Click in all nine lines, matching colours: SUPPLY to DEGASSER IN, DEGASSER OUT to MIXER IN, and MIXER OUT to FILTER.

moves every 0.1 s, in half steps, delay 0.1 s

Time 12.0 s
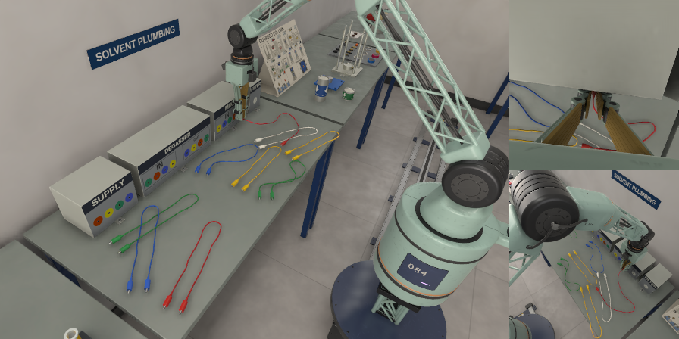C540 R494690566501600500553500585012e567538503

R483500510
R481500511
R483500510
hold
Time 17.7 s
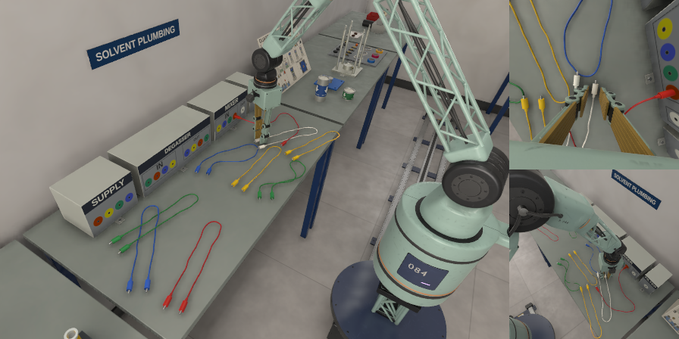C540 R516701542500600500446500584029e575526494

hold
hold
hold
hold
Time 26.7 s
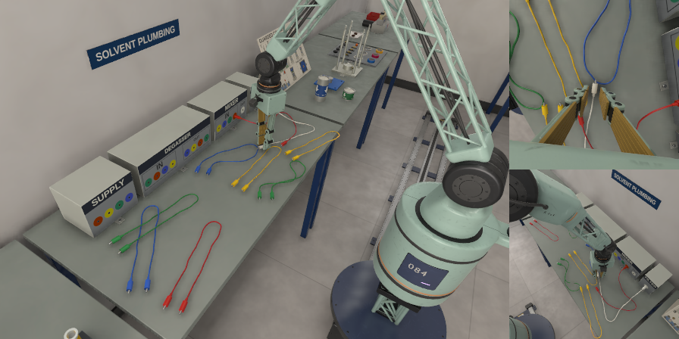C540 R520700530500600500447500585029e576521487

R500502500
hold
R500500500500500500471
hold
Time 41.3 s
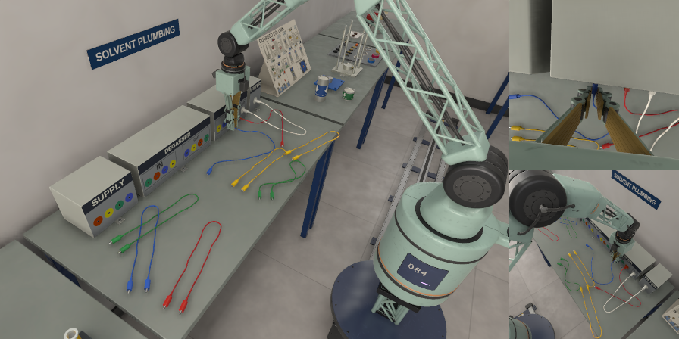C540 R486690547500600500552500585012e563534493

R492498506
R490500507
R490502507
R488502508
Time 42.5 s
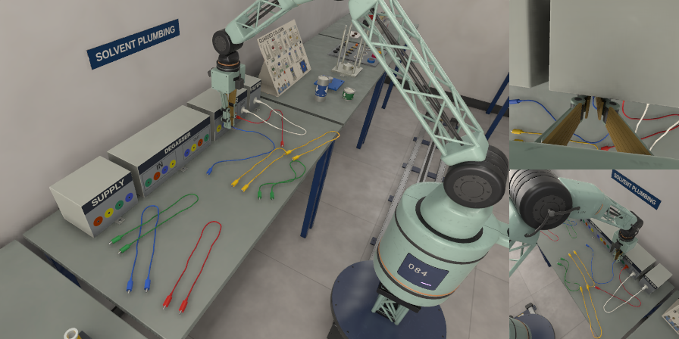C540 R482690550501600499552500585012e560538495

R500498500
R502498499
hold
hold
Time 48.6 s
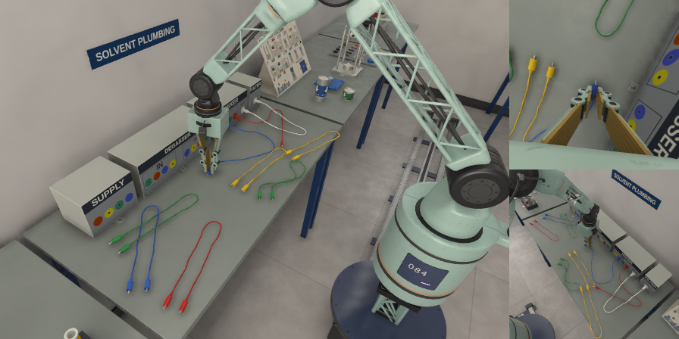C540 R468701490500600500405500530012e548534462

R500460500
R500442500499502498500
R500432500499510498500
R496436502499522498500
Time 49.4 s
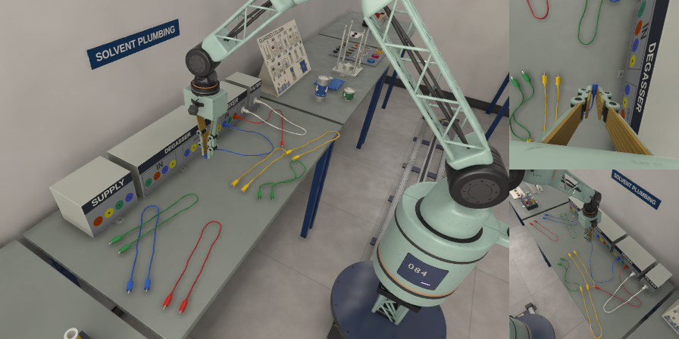C540 R466683490500600500426500567012e555527460

R489502501500570500500
R489502501500570500500
R490500502501568502500
R490500502501568502500
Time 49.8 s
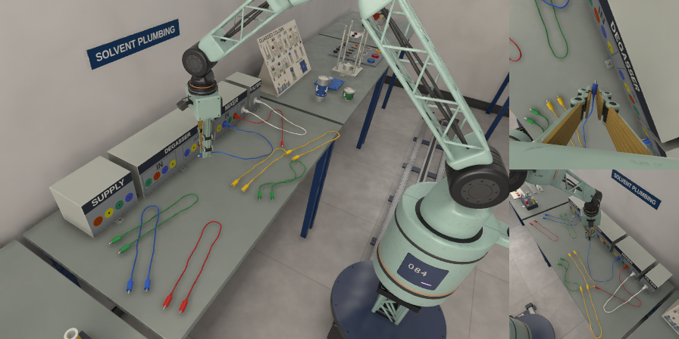C540 R464683491500600500471500596012e553528460

R492500502500570500500
R490500502500570500500
R490500502500568500500
R490502502500564500500
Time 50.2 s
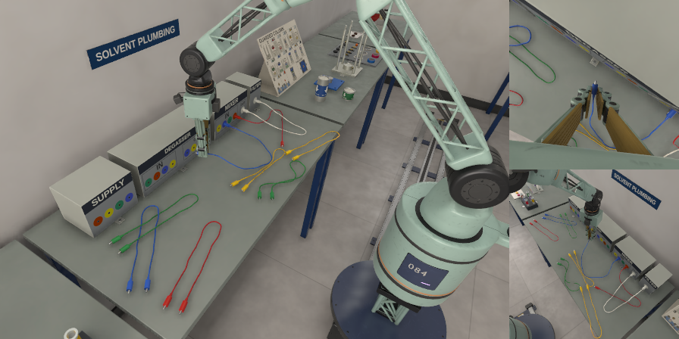C540 R462683491500600500524500597012e552529460

R487508506500552500500
R482516508500536500500
R474526515499520503500
R469532519501508502500
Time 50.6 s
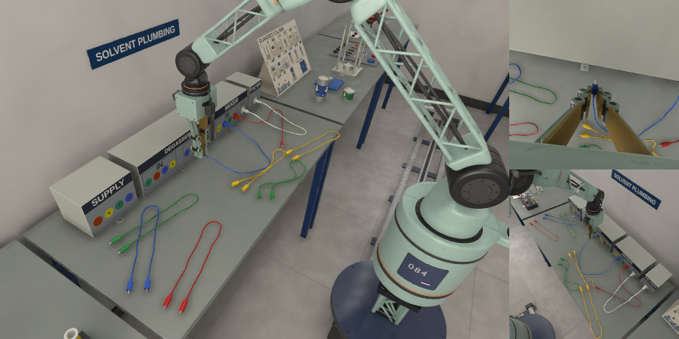C540 R458686493500600500551500586012e548533462

R476526515
R486514507501500502500
R495504503
R498504501
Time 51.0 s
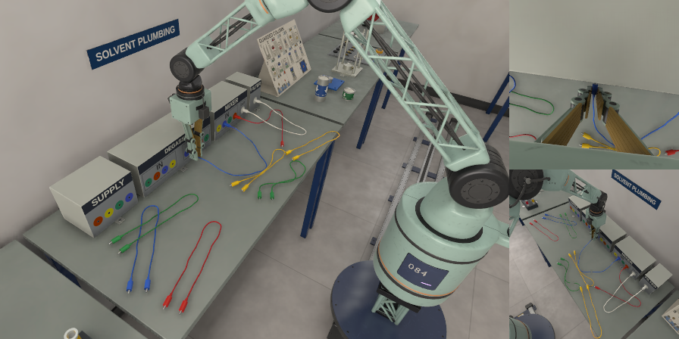C540 R454690495500600500552500585012e545537463

hold
R500500500
hold
hold
R495500504500502500500
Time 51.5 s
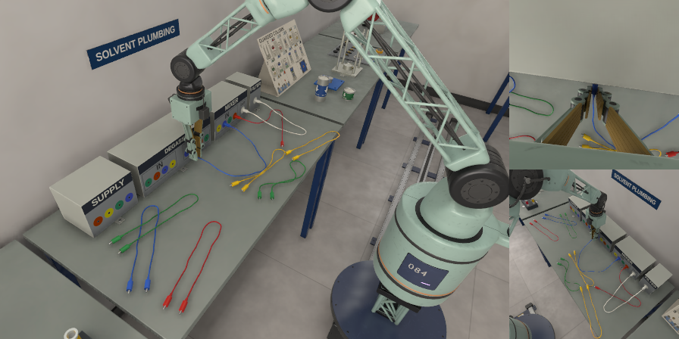C540 R454690495500600500552500585012e545537463

R492500506
R490502507
R488500508
R486500509
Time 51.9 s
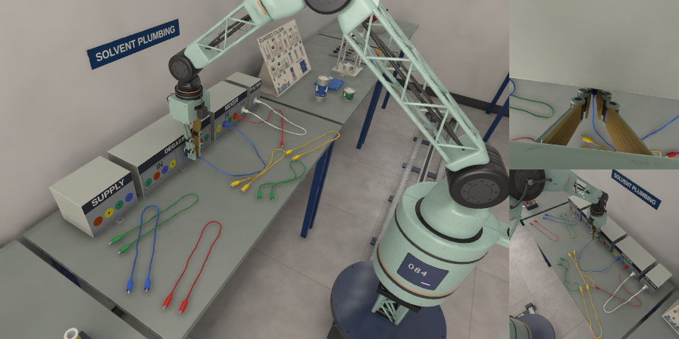C540 R452690497500600500553500585012e544539464

R485500509
R483500510
R483500510
R486500509
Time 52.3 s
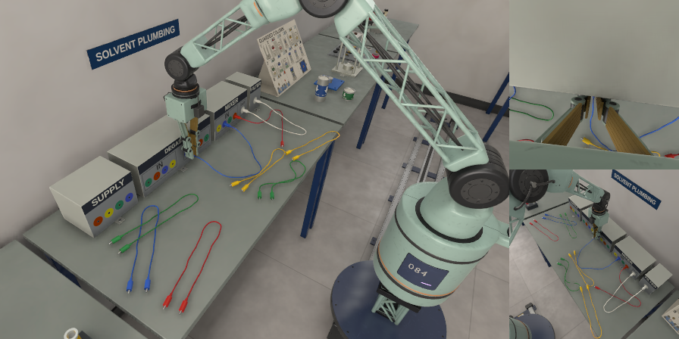C540 R450690498501600499553500585012e542541465

hold
hold
R495500503
R502500499
R502500499
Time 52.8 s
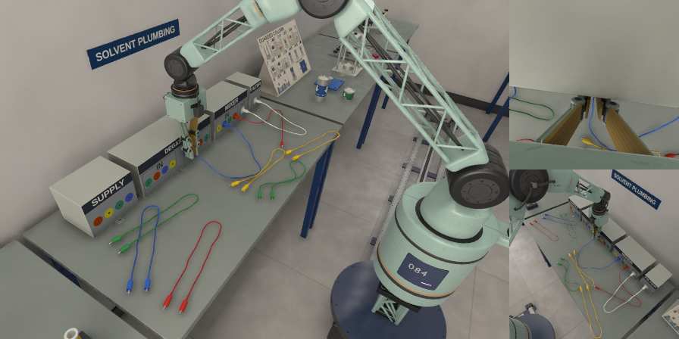C540 R450690498500600500553500585012e543540465

hold
hold
R502500499500500500517
hold
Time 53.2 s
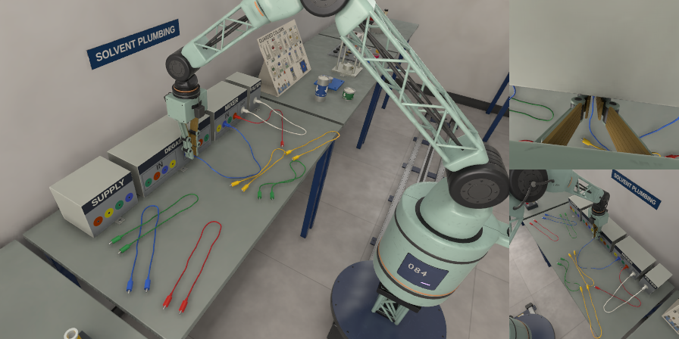C540 R450690498500600500553500585012e543540465

hold
hold
hold
hold
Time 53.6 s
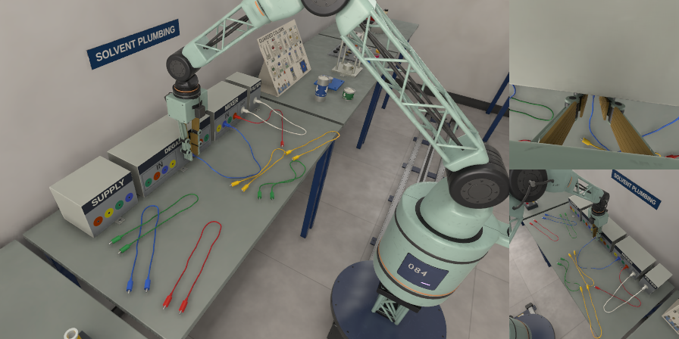C540 R450690498500600500553500585029e543540465

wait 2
R505496497
R513492494
R525482486
R539474480500498500500
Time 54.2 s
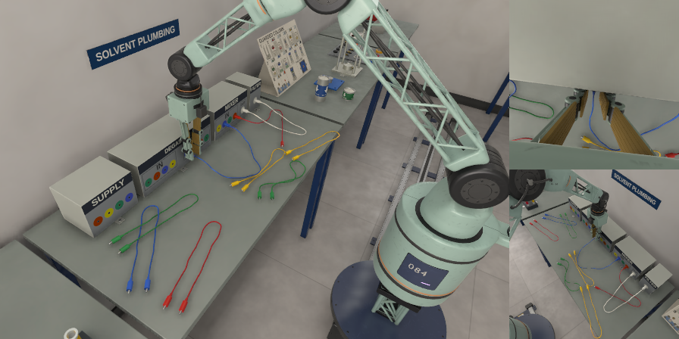C540 R453689496499600500553500585029e545537464

R553470482500490500500
R564476494499478498500
R572488517499462498500
R578496534499448498500
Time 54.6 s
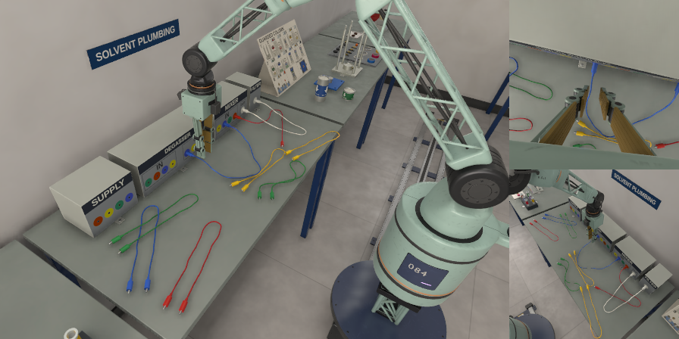C540 R467684495498600501537500593029e555527462

R585502544500440496500
R587504550500436496500
R588506551501434497500
R590506551501434497500
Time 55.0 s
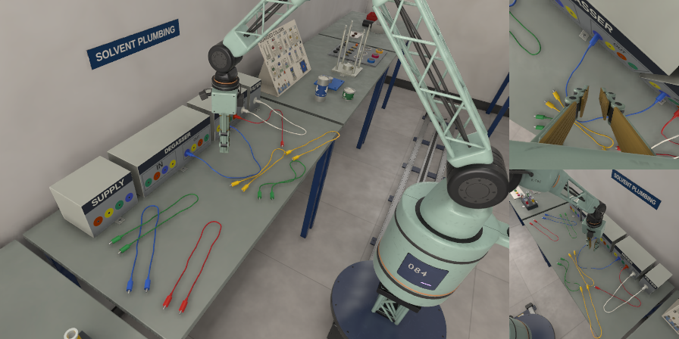C540 R486685506498600500489500599029e566520468

R586504548500434496500
R586504550500434496500
R587506550503434496500
R590506551503434496500
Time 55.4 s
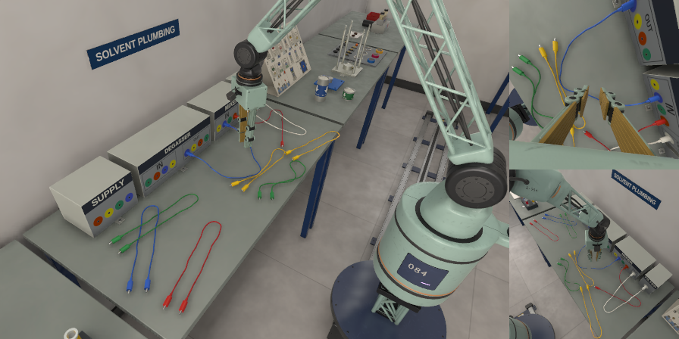C540 R505686516498600499442499581029e576516474

R589504549503436496500
R586506552501436497500
R587504550501434497500
R585506549503436496500
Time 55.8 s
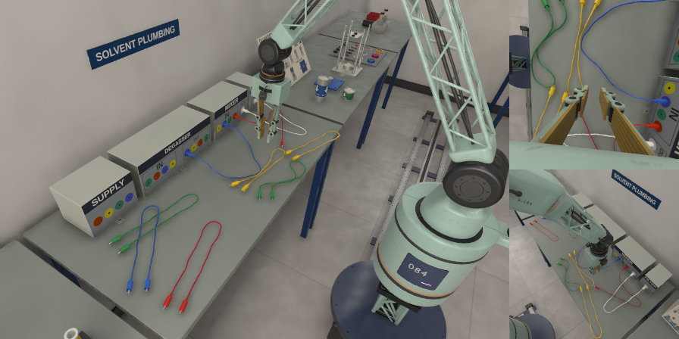C540 R524687527498600499410499543029e586512481

R575504542503444496500
R561502536503454496500
R537502522502470495500
R518500509502486495500
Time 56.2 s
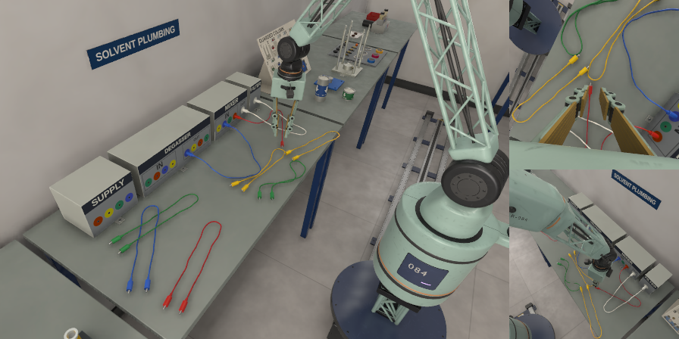C540 R538687535498600499400499509029e593510485

R504502505
R503500501502498499500
hold
R500500500
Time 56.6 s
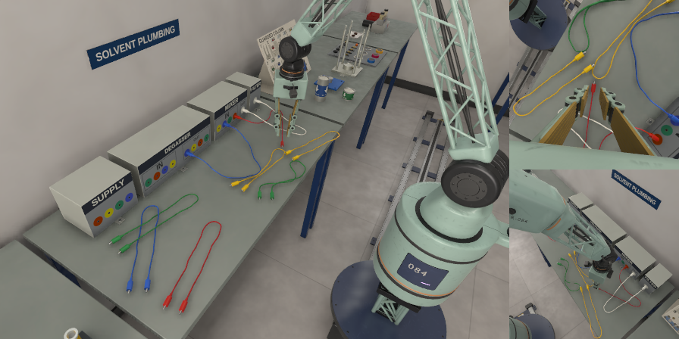C540 R539688535499600500400499506029e593510485

hold
hold
R502508504
R501520506499502498500
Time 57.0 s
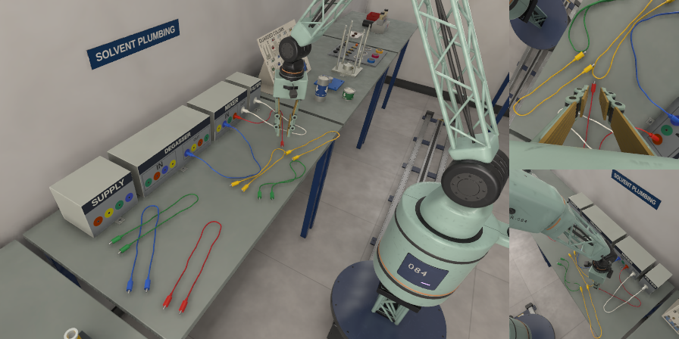C540 R539688535500600500400500507029e593511486

R502536510
R502544514
R501546513
R501540506
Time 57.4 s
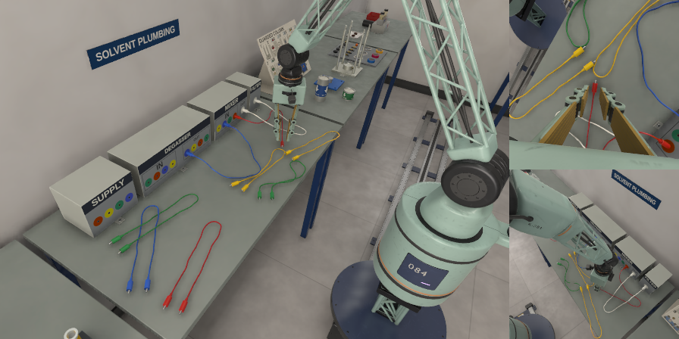C540 R539697538501600499400501507029e588516492

R501526502
R500514500
hold
hold
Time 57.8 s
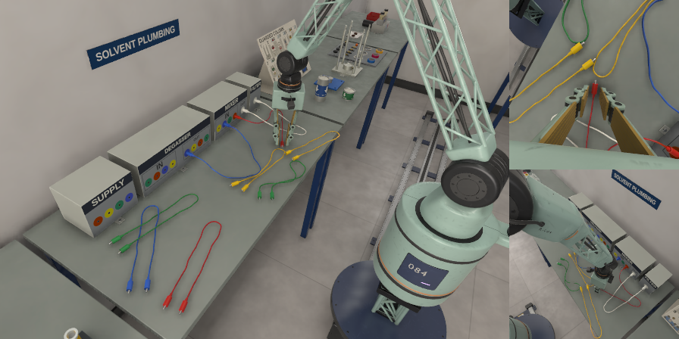C540 R539701538500600500400500507029e586518494

hold
R500500500500500500471
hold
hold
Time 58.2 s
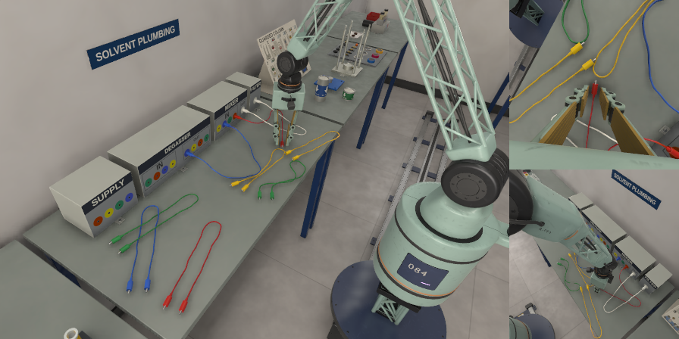C540 R539701538500600500400500507020e586518494

hold
hold
hold
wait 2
R500492500
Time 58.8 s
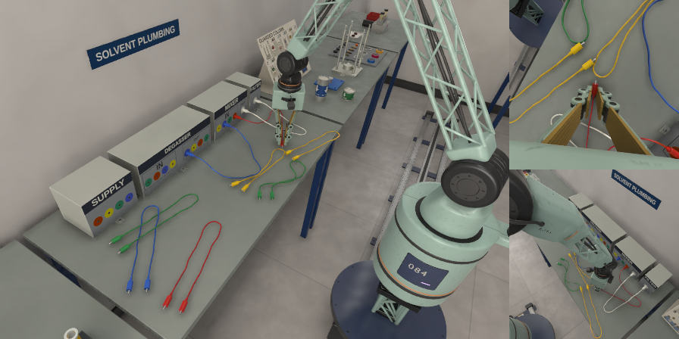C540 R539701538500600500400500507012e586518494

R500482500
R500460500
R498442501500502500500
R489432496500510500500
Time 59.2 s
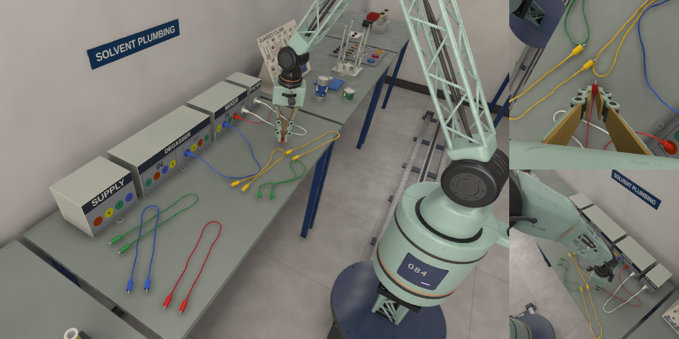C540 R539693538500600500400500508012e590514490

R475440490500522500500
R455458479499538498500
R435478471499554498500
R423494468498562501500
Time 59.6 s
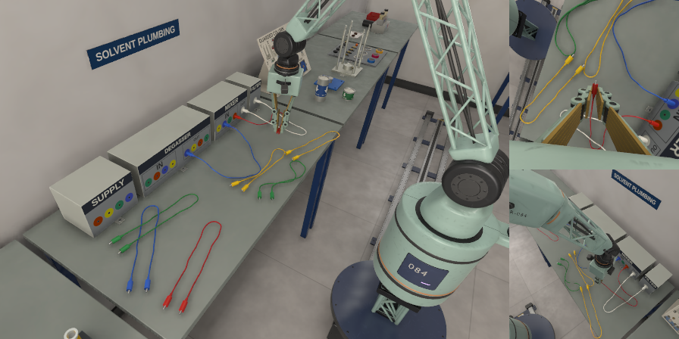C540 R530683534501600500407501536012e590511483

R423500468499564503500
R423500468499566503500
R422502466499566503500
R421502464499566503500
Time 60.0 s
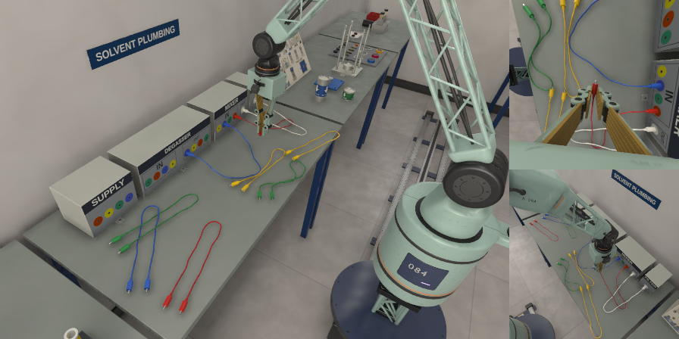C540 R513683527502600500436501577012e580515479

R419500465500568504500
R419500465500568504500
R419502465499568503500
R419502465499568503500
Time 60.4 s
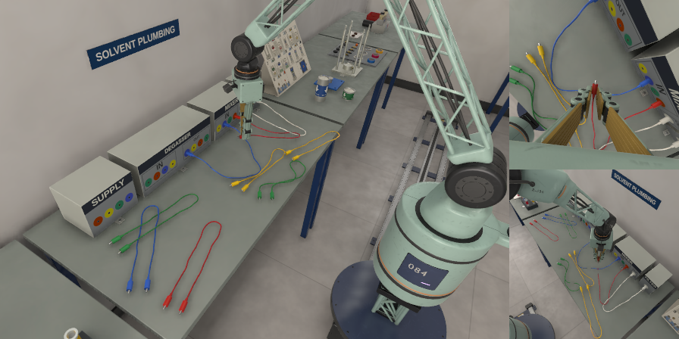C540 R495683519501600500483500599012e570519475

R419502465499570503500
R420500467500568504500
R423500468500564504500
R431506475499554503500
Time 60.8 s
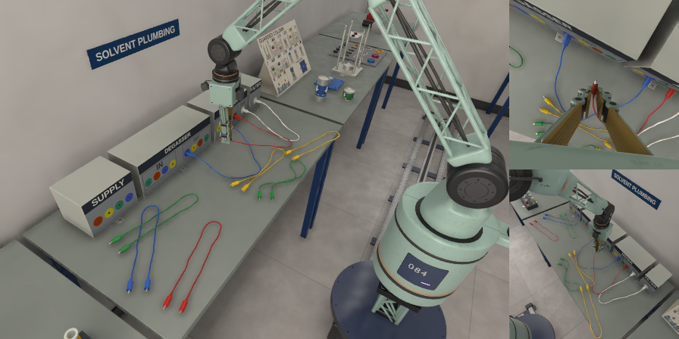C540 R478683511501600500535499594012e561526471

R443514487499540503500
R453528502500522504500
R464534512500508504500
R475530516
